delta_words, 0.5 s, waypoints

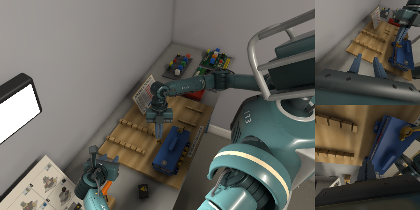R 24 821 632, 1 93 -37, 100 1 3, 3. L -160 781 489, 14 56 82, 98 0 -18, 34. Base. Camera 946, 2 71 71, 100 -2 0

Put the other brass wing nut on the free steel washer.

R right 20 up 8 near 86 tipaway 0 close 3 L right 0 B500500500
